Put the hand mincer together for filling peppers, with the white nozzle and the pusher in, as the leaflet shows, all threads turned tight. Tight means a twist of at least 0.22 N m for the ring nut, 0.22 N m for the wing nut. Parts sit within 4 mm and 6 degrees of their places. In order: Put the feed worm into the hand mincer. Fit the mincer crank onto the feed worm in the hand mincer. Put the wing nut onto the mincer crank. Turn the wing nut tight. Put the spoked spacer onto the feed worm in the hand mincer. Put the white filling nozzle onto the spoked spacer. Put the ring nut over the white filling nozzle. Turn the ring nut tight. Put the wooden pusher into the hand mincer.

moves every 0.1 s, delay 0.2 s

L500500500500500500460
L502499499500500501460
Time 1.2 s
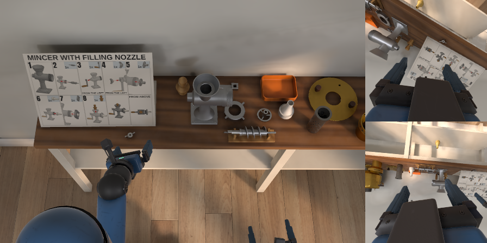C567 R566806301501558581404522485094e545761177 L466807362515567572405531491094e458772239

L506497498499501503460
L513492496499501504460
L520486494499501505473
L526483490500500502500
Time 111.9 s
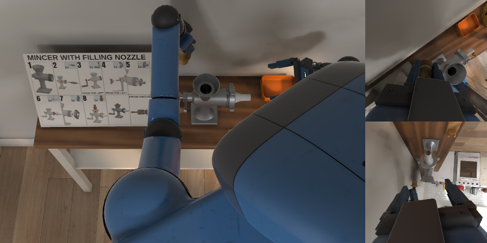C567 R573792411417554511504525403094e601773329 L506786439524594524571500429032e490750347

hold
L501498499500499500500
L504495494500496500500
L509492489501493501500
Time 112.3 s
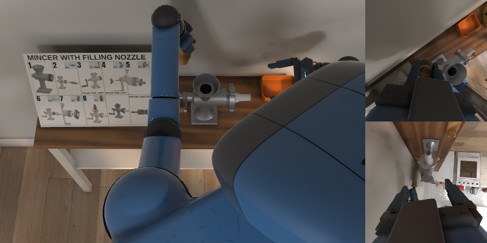C567 R573792411417554511504525403094e601773329 L506785439524594524572500430032e491750347

L517488479501486501500
L525484468501478501500
L529487462500475500500
L529494461500475499500
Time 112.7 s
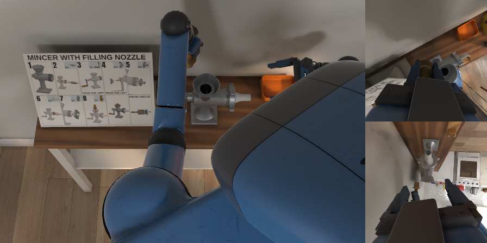C567 R573792411417554511504525403094e601773329 L513781430517594530584502446032e495757339

L523500469499480499500
R500500500 L514503479499487499500
L506502490499494499500
L502501498
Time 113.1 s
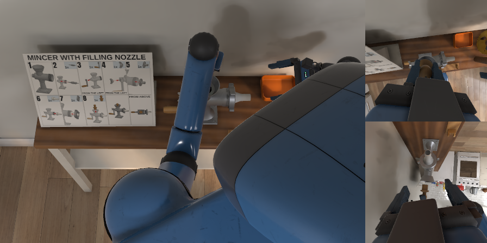C567 R573792411417554511504525403094e601773329 L523780417509594534596501474032e501763329

hold
hold
hold
L500499499
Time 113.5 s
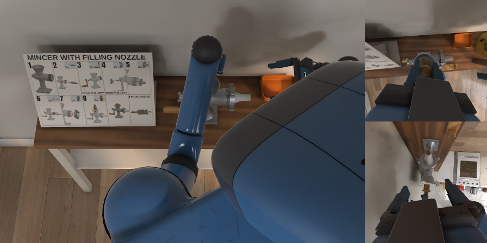C567 R573792411417554511504525403094e601773329 L523780417509594533597500475032e501763329

hold
L500501499
L500504500
L500508500
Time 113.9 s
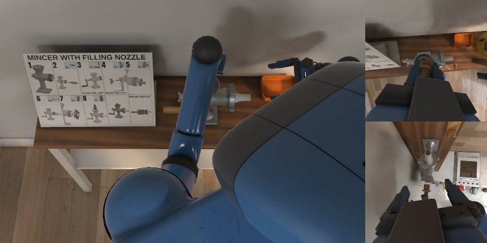C567 R573792411417554511504525403094e601773329 L524780416509594533597500475032e501763329

L500514499
L500517498
L500516498501501500500
L499513499
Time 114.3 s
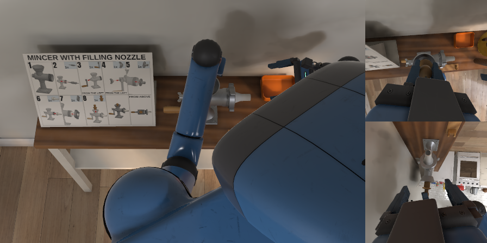C567 R573792411417554511504525403094e601773329 L524786416509594533597500475032e501765326

L499511500
L500510500
L500511500
L500512499
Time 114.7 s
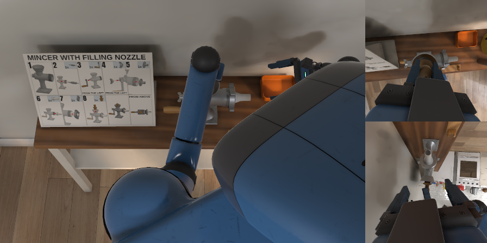C567 R573792411417554511504525403094e601773329 L523792416509594534597500474032e500766324

L500512499
L500512499
L500510500
L500508500
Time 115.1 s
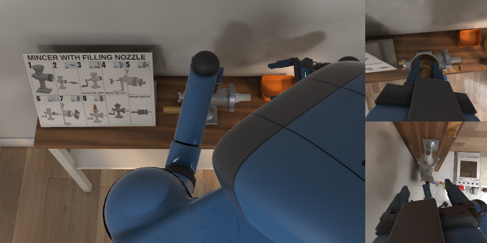C567 R573792411417554511504525403094e601773329 L523797416509594534597500474032e499767322

L500505500
hold
hold
L500503500499500500523
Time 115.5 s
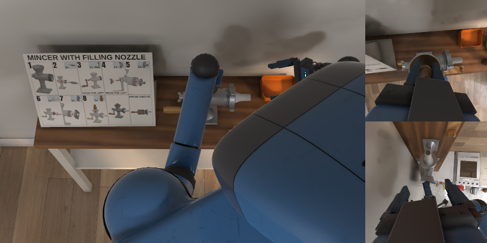C567 R573792411417554511504525403094e601773329 L523799416509594534597500474032e499767322

hold
hold
hold
L500501500
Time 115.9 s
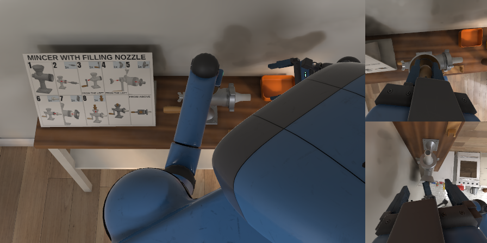C567 R573792411417554511504525403094e601773329 L523799416509594533597500474040e499767322

hold
hold
L499497499
L499493498
L499486496501500500500
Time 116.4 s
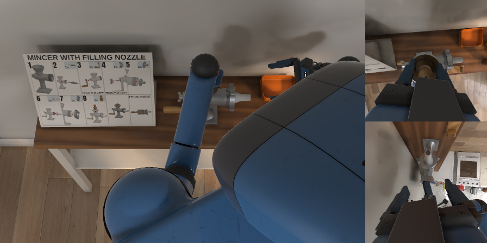C567 R573792411417554511504525403094e601773329 L523799416509594533597500474055e499767322

L499479494
L498472497
L496468503
L494466515
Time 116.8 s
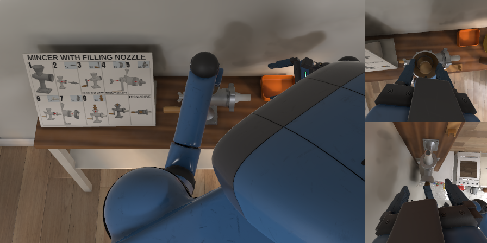C567 R573792411417554511504525403094e601773329 L523791414509593534597500474055e499767323

L493467525
L494474524
L496484516
L498492508
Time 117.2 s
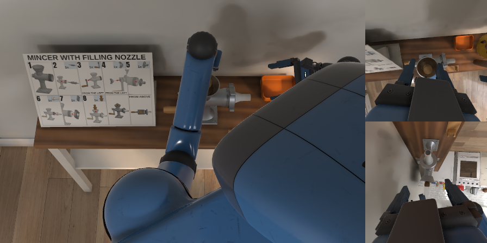C567 R573792411417554511504525403094e601773329 L520777422509594534597500474055e500760334

hold
hold
hold
hold
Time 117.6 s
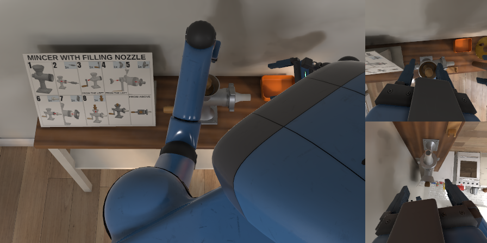C567 R573792411417554511504525403094e601773329 L520775424509594534597500474055e500759336

hold
hold
hold
hold
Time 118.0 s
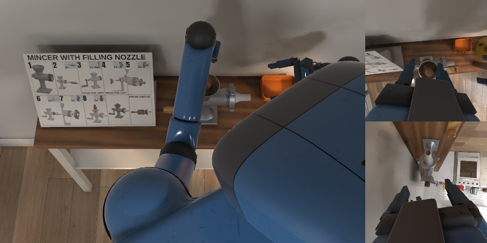C567 R573792411417554511504525403094e601773329 L520775425509594534597500474055e500759336

hold
hold
hold
hold
hold
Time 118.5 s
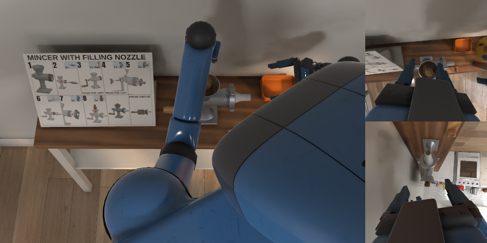C567 R573792411417554511504525403094e601773329 L520775424509594534597500474055e500759336

hold
hold
hold
hold
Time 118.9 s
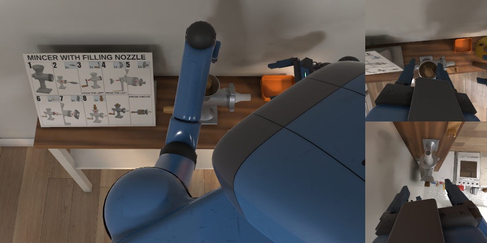C567 R573792411417554511504525403094e601773329 L520775424509594534597500474055e500759336

done
